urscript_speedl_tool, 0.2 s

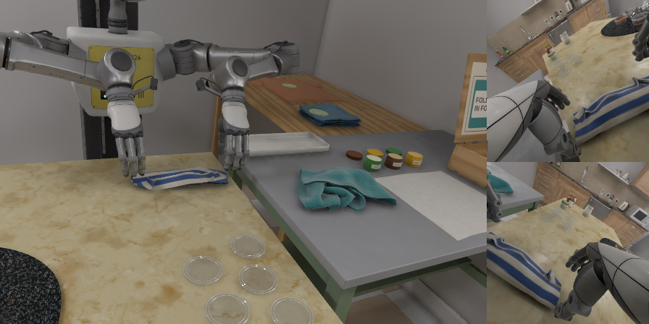R -212 420 803, 8 100 3, 34 0 -94, 77, tips 11 4 134, 24 97 135, 6 97 135, -11 98 132. L 2 419 881, -8 100 -4, -34 1 94, 77, tips 11 -5 134, 24 -98 136, 7 -98 135, -11 -98 132. Base. Camera 1245, 6 44 90, 99 -13 0

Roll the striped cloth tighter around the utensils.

speedl(in_tool([-0.003, -0.010, 0.105, -0.02, 0.00, 0.18]), a=5) # right
rq_move(65) # right
set_thumb([0.000, 0.000, 0.000]) # right
set_index([0.000, 0.000, 0.000]) # right
set_middle([0.000, 0.000, 0.000]) # right
set_ring([0.000, 0.000, 0.000]) # right
speedl(in_tool([-0.010, -0.022, 0.102, -0.05, 0.00, 0.12]), a=5) # left
rq_move(64) # left
set_thumb([0.000, 0.000, 0.000]) # left
set_index([0.000, 0.000, 0.000]) # left
set_middle([0.000, 0.000, 0.000]) # left
set_ring([0.000, 0.000, 0.000]) # left
set_base([0.000, 0.000, 0.00])
